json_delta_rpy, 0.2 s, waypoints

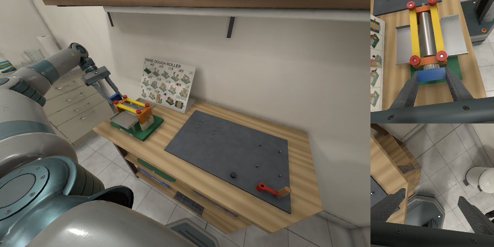R 405 -443 185, 0 0 -100, -69 -72 0, 128. L 467 696 149, 5 -50 -87, -100 0 -6, 57. Base. Head 29 44. Camera 125 42 548, 63 35 -70, 49 -87 0

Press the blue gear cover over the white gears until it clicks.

{"right": {"position": {"x": 0.1, "y": -0.3, "z": -0.1}}, "left": {"position": {"x": -1.0, "y": -3.4, "z": -4.6}, "rotation": {"roll": -1.3, "pitch": 0.0, "yaw": 0.1}, "grip": 0.37}, "base": {"forward": 0.0, "left": 0.1, "turn_left": 0.0}, "head": {"pan": -0.1, "tilt": 0.0}}
